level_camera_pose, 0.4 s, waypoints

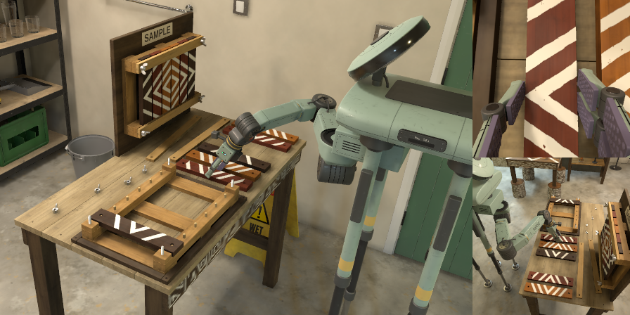R -12 974 1620, -44 87 22, 44 0 90, 54. Base. Camera 1006, 4 49 87, 100 -7 0
R497744655456587522544500590054 B500500500

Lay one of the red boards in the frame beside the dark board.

R495728652457587522544500590040
